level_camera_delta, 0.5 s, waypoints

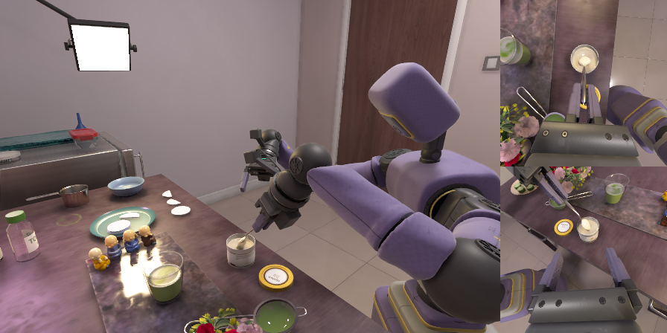R 16 269 625, -22 50 -84, -96 1 26, 67. L 18 276 461, -40 82 40, 79 9 61, 9. Camera 395, -1 32 95, 100 2 0

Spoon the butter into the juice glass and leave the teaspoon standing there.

R500500499 L509518491512500510491
